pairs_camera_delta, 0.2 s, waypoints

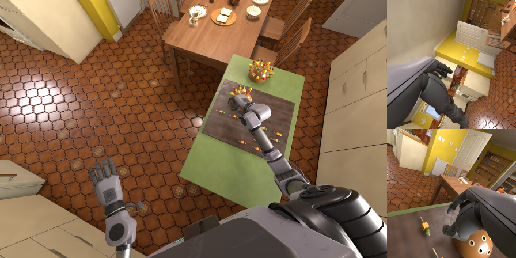R 241 -149 820, -22 13 97, -26 -96 7, 15, tips 15 26 124, 22 67 125, 5 43 74, -11 40 66, -27 37 59. L -355 186 549, -63 -27 73, -1 94 34, 96, tips 15 12 123, 26 -105 124, 5 -106 125, -16 -106 122, -40 -102 103. Base. Camera 840, 0 -31 -95

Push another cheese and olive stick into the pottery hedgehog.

R: position x=-7 y=+5 z=+8 rotation rx=-3.0 ry=-1.4 rz=+8.4 grip=-1 thumb thumb_x=+0 thumb_y=+0 thumb_z=+0 index index_x=+0 index_y=-1 index_z=+0 middle middle_x=+0 middle_y=+0 middle_z=+0 ring ring_x=+0 ring_y=+0 ring_z=+0 little little_x=+0 little_y=+0 little_z=+0 | L: position x=+0 y=+0 z=+0 middle middle_x=+0 middle_y=+0 middle_z=+0 | base forward=+0 left=+0 turn_left=+0.0
